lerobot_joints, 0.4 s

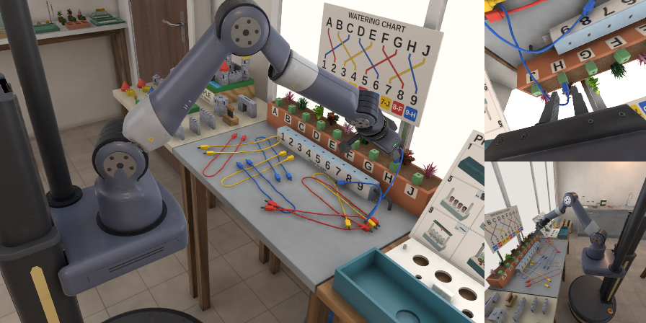R joints 24 50 70 41 27 -52, 700 -217 976, 68 3 -74, 5 100 8, 26. Torso joints 518. Base. Camera -159 -787 1532, 48 70 -53, 83 -55 1
{"j1.pos": 24.5, "j2.pos": 49.6, "j3.pos": 69.7, "j4.pos": 41.4, "j5.pos": 27.3, "j6.pos": -51.7, "grip.pos": 23, "t1.pos": 518.0, "forward.pos": 0.0, "left.pos": 0.0, "turn_left.pos": 0.0}

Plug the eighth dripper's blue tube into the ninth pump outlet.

{"j1.pos": 25.5, "j2.pos": 44.9, "j3.pos": 75.1, "j4.pos": 39.1, "j5.pos": 29.2, "j6.pos": -22.2, "grip.pos": 23, "t1.pos": 518.0, "forward.pos": 0.0, "left.pos": 0.1, "turn_left.pos": 0.0}
